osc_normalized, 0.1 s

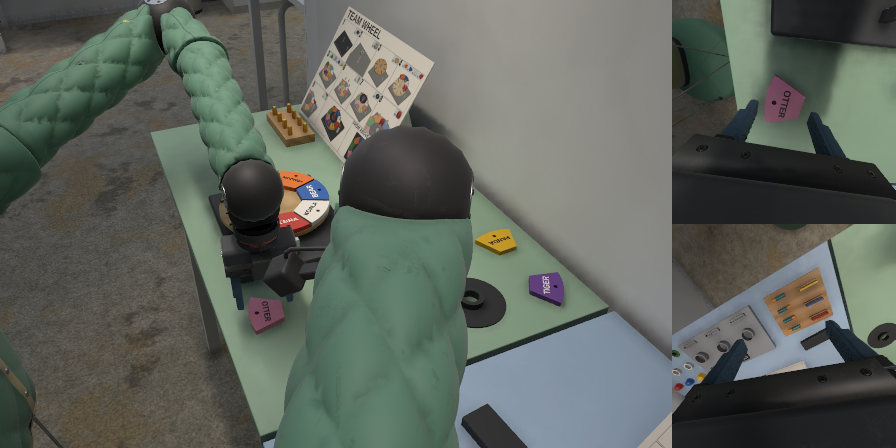R 598 -268 287, 0 0 -100, 11 99 0, 110. L 535 132 44, 0 0 -100, 100 -3 0, 69. Base. Camera 474 -559 706, 21 77 -60, 97 -26 -1

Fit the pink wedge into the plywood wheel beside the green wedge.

[0.000, 0.000, 0.000, 0.000, 0.000, 0.000, -1.00, -0.006, -0.003, -0.031, 0.000, 0.000, 0.000, -0.26, 0.000, 0.000, 0.000]
